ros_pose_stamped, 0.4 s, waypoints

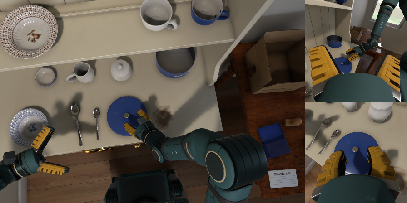R 497 -29 97, 64 48 -60, 60 -80 0, 45. L 422 182 313, 30 -95 -7, -95 -30 6, 87. Camera 388 -79 1028, 18 -3 -98, -14 -99 0
right_pose: {position: {x: 0.4971, y: -0.0291, z: 0.0974}, orientation: {x: -0.849, y: -0.282, z: -0.423, w: 0.142}}
right_gripper: {position: 0.0450}
left_pose: {position: {x: 0.4216, y: 0.1817, z: 0.3126}, orientation: {x: 0.603, y: -0.415, z: 0.535, w: 0.422}}
left_gripper: {position: 0.0870}

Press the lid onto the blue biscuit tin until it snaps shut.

right_pose: {position: {x: 0.4965, y: -0.0208, z: 0.0945}, orientation: {x: -0.851, y: -0.283, z: -0.419, w: 0.141}}
right_gripper: {position: 0.0433}
left_pose: {position: {x: 0.4216, y: 0.1821, z: 0.3124}, orientation: {x: 0.602, y: -0.415, z: 0.535, w: 0.422}}
